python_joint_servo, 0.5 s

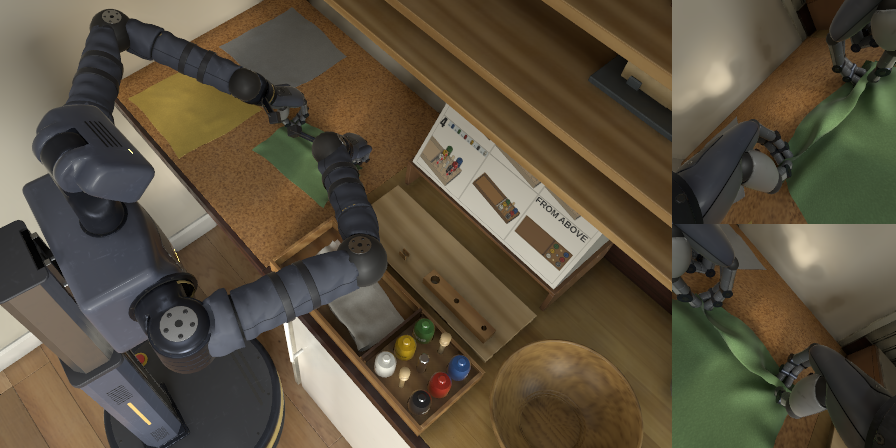R joints 89 11 -102 83 -120 55 -121, 597 72 16, -1 0 -100, 90 44 -1, 5, tips 16 40 122, 23 60 124, 6 60 123, -10 40 63, -21 39 57. L joints 92 59 -107 112 50 -56 67, 556 254 14, 1 0 -100, -100 2 -1, 0, tips 16 -44 120, 23 -58 124, 6 -57 122, -10 -40 63, -21 -39 57. Torso joints 696. Base. Camera 67 -691 1332, 27 42 -87, 84 -55 0
right.servo_j([1.560, 0.189, -1.785, 1.443, -2.103, 0.957, -2.108])
right.gripper.move(0.005)
right.move_thumb(0.016, 0.040, 0.122)
right.move_index(0.023, 0.060, 0.124)
right.move_middle(0.006, 0.060, 0.123)
right.move_ring(-0.010, 0.040, 0.063)
right.move_little(-0.021, 0.039, 0.057)
left.servo_j([1.604, 1.035, -1.860, 1.958, 0.872, -0.986, 1.172])
left.gripper.move(0.000)
left.move_thumb(0.016, -0.044, 0.120)
left.move_index(0.023, -0.058, 0.124)
left.move_middle(0.006, -0.057, 0.122)
left.move_ring(-0.010, -0.040, 0.063)
left.move_little(-0.021, -0.039, 0.057)
torso.move(0.696)
base.move(0.000, 0.000, 0.000)

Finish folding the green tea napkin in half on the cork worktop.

right.servo_j([1.557, 0.176, -1.784, 1.417, -2.093, 0.951, -2.124])
right.gripper.move(0.000)
right.move_thumb(0.017, 0.054, 0.117)
right.move_index(0.022, 0.051, 0.122)
right.move_middle(0.006, 0.052, 0.121)
right.move_ring(-0.010, 0.040, 0.059)
right.move_little(-0.020, 0.039, 0.053)
left.servo_j([1.603, 1.024, -1.856, 1.938, 0.881, -0.981, 1.162])
left.move_thumb(0.017, -0.055, 0.116)
left.move_index(0.022, -0.050, 0.122)
left.move_middle(0.006, -0.050, 0.121)
left.move_ring(-0.009, -0.040, 0.058)
left.move_little(-0.020, -0.039, 0.053)
